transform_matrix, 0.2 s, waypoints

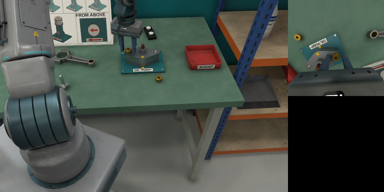R 563 54 73, 0 0 -100, -12 99 0, 38. Base. Camera -134 -303 625, 64 26 -73, 38 -92 0
matrix: -0.993 -0.120 0.004 0.563 -0.120 0.993 -0.004 0.054 -0.003 -0.005 -1.000 0.073; gripper: 0.038
base: 0.000 0.000 0.000

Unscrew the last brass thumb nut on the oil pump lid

matrix: -0.997 -0.073 0.003 0.563 -0.073 0.997 -0.005 0.054 -0.003 -0.005 -1.000 0.073
